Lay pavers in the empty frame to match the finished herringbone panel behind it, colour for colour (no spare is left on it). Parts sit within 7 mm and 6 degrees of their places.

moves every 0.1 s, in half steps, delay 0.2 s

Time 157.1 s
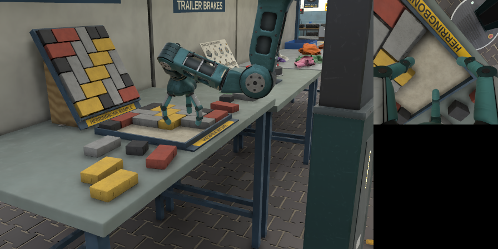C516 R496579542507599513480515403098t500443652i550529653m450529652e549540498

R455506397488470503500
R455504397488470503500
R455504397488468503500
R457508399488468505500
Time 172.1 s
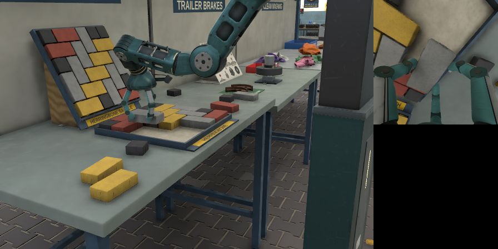C516 R463578553500600500454500411066t500449652i531518651m469518651e516526513

Ri488477492m509478493
Ri488477492m509478494
R500498500t500533491i488477492m509478494
R500516500504500500500i488477492m509478494
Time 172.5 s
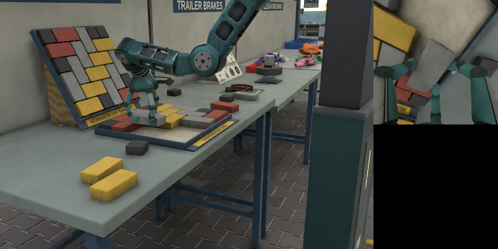C516 R463579553500600500451500413066t500449652i531518651m469518650e516526513

R500532498504498498500i488477492m509478494
R502538496504498498500i488477492m509478494
R500530498i488477492m509478494
R498522502i488477492m509478494
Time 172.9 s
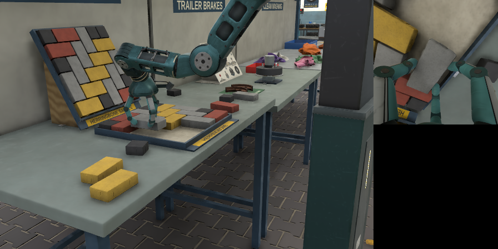C516 R463584553501600502451502413066t500449652i532518651m469518650e516526512

R496512502i488477492m509478494
R498504502i488477492m509478494
Ri488477492m509478494
R500496500i488477492m509478494
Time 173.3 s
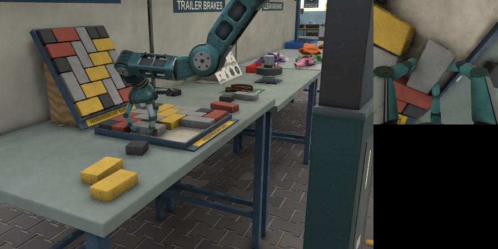C516 R463588553501600502451503413066t500449652i532518651m469518650e515526512

Ri488477492m509478494
Ri488477492m509478494
Ri488477492m509478494
R500500500t500517497i492491497m506491498
R500502500t500501500i499500500m501500500
Rt500499500i501500500m499500500
Rt500499500i501501500m499501500
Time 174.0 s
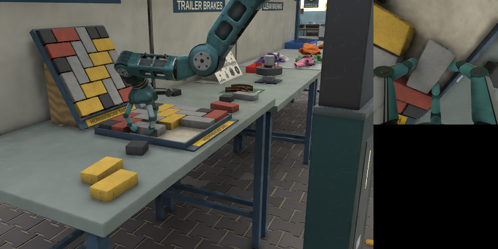C516 R463589553501600502451503413067t500448652i532518651m468518651e515526513

R500498498502500498500t500499500i502501500m498501500
R500496496510500495500t500499500i503501500m497502500
R498494496515500491500t500493500i513508501m487508501
R498492494521500487500t500490500i515509501m485509501
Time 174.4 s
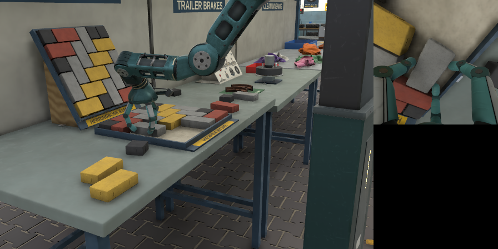C516 R463588553502600505451505413072t500445652i534520651m466519651e514526512

R500492498521500487500t500492500
R502494502519500491500t500499500i507504500
R507496514512500493500t500504500m497502500
R514498525t500505500
